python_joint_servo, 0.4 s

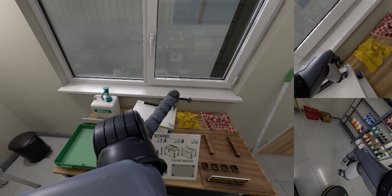R joints 88 10 -100 71 70 -110 142, 588 -105 340, 0 -1 -100, 13 -99 1, 7, tips 15 31 125, 16 62 125, 6 44 75, -9 41 66, -21 39 59. L joints 13 27 31 83 5 -73 19, 483 622 214, 1 0 -100, -63 -78 0, 8, tips 15 -30 124, 15 -62 125, 6 -44 74, -10 -40 66, -21 -39 59. Torso joints 866. Base. Head 72 39. Camera 76 82 829, 24 74 -63, 95 -31 0
right.servo_j([1.536, 0.168, -1.751, 1.245, 1.214, -1.918, 2.485])
right.gripper.move(0.007)
right.move_thumb(0.015, 0.031, 0.125)
right.move_index(0.016, 0.062, 0.125)
right.move_middle(0.006, 0.044, 0.075)
right.move_ring(-0.009, 0.041, 0.066)
right.move_little(-0.021, 0.039, 0.059)
left.servo_j([0.232, 0.476, 0.534, 1.444, 0.086, -1.269, 0.334])
left.gripper.move(0.008)
left.move_thumb(0.015, -0.030, 0.124)
left.move_index(0.015, -0.062, 0.125)
left.move_middle(0.006, -0.044, 0.074)
left.move_ring(-0.010, -0.040, 0.066)
left.move_little(-0.021, -0.039, 0.059)
torso.move(0.866)
base.move(0.000, 0.000, 0.000)
head.move(1.257, 0.681)

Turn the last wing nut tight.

right.servo_j([1.536, 0.167, -1.752, 1.243, 1.214, -1.918, 2.483])
right.move_thumb(0.015, 0.031, 0.124)
right.move_ring(-0.009, 0.041, 0.065)
left.servo_j([0.128, 0.717, 0.454, 1.298, 0.832, -1.149, -0.657])
left.gripper.move(0.006)
left.move_thumb(0.014, -0.032, 0.124)
left.move_index(0.015, -0.062, 0.126)
left.move_ring(-0.010, -0.040, 0.065)
head.move(1.255, 0.681)
